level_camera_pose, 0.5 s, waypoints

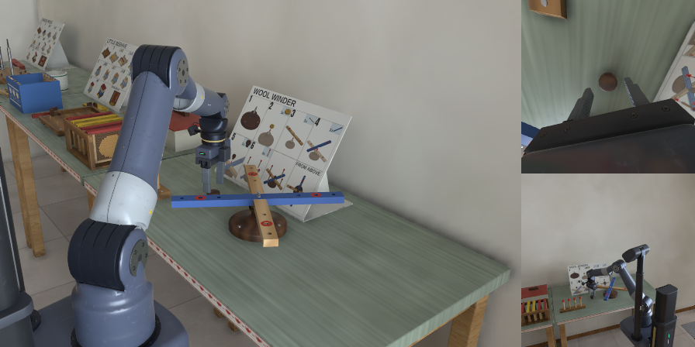R -114 570 1303, 0 100 -1, 44 1 90, 60. Base. Camera 625, 1 38 92, 100 -3 0
R471643576500600499544501590060 B500500500

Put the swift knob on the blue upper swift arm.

R471647576500600500544501590060
